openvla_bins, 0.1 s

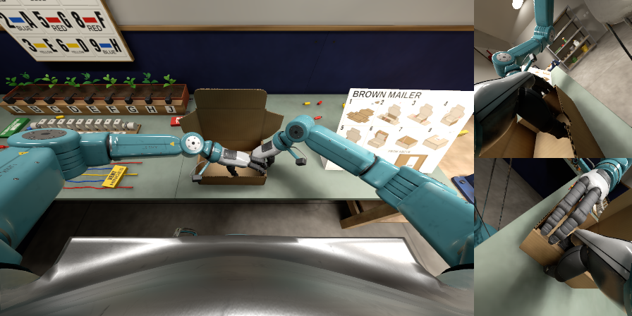R 99 34 626, 10 54 83, -99 2 11, 6, tips 16 37 123, 21 57 124, 4 58 124. L 41 53 566, 42 49 76, -91 18 38, 92, tips 15 3 124, 21 -102 124, 4 -105 125. Base. Head 0 57. Camera 566, 0 -54 -84

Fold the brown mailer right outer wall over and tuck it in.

128 128 128 128 128 128 21 128 127 128 128 129 128 128 129 128 130 124 122 128 128 128 225 128 128 128 128 127 128 128 127 128 128 128 128 128 128
